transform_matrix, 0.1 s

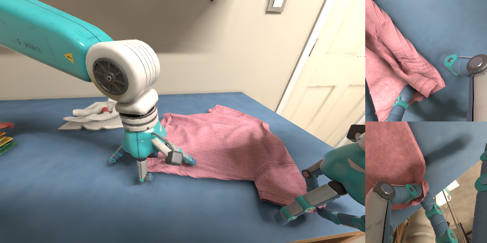R 266 -218 30, 0 0 -100, -99 -14 0, 0, tips 0 -15 121, 83 0 119, 0 -2 122, -76 0 122. L 355 86 14, 8 0 -100, -100 -3 -8, 46, tips 0 29 123, 96 0 108, 0 -30 123, -96 0 109. Base. Head 3 32. Camera 166 5 254, 85 4 -52, 5 -100 0
right matrix: 0.145 -0.989 0.004 0.266 -0.989 -0.145 -0.003 -0.218 0.003 -0.004 -1.000 0.030; gripper: 0.000; thumb: 0.000 -0.015 0.121; index: 0.083 0.000 0.119; middle: 0.000 -0.002 0.122; ring: -0.076 0.000 0.122
left matrix: 0.033 -0.996 0.082 0.355 -0.999 -0.033 0.002 0.086 0.001 -0.082 -0.997 0.014; gripper: 0.046; thumb: 0.000 0.029 0.123; index: 0.096 0.000 0.108; middle: 0.000 -0.030 0.123; ring: -0.096 0.000 0.109
base: 0.000 0.000 0.000
head: 0.050 0.551

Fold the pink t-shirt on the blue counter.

right matrix: 0.144 -0.990 0.003 0.267 -0.990 -0.144 -0.003 -0.218 0.003 -0.003 -1.000 0.030; thumb: 0.000 0.007 0.106; index: 0.085 0.000 0.117; middle: 0.000 -0.032 0.090
left matrix: 0.035 -0.996 0.088 0.357 -0.999 -0.034 0.003 0.086 0.001 -0.088 -0.996 0.012; gripper: 0.040; thumb: 0.000 0.024 0.123; index: 0.096 0.000 0.109; middle: 0.000 -0.025 0.123
head: 0.048 0.551
